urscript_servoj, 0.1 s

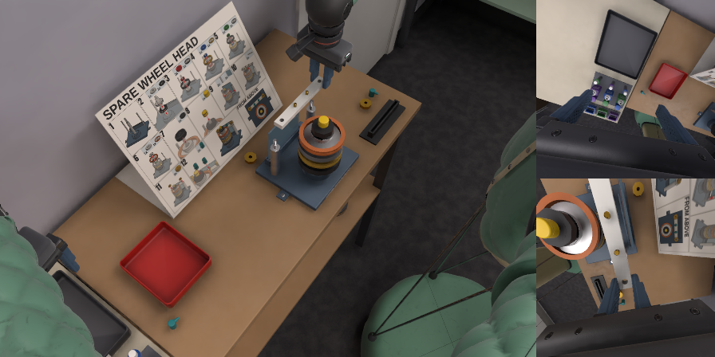R joints 102 42 -112 128 -92 74 3, 583 -103 1046, 0 -1 -100, 99 -16 0, 21. L joints -30 117 20 101 111 -73 19, 709 595 1184, 0 0 -100, 0 -100 0, 110. Torso joints 774. Camera 297 659 1903, 26 -47 -84, -88 -47 -1
servoj([1.7859, 0.7314, -1.9554, 2.2323, -1.5979, 1.2862, 0.0610]) # right
rq_move(205) # right
servoj([-0.5273, 2.0471, 0.3425, 1.7571, 1.9406, -1.2753, 0.3364]) # left
rq_move(0) # left
set_torso([0.774])

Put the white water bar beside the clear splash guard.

servoj([1.7634, 0.6901, -1.9481, 2.2129, -1.6128, 1.2747, 0.0884]) # right
rq_move(255) # right
servoj([-0.5247, 2.0469, 0.3424, 1.7595, 1.9404, -1.2762, 0.3385]) # left
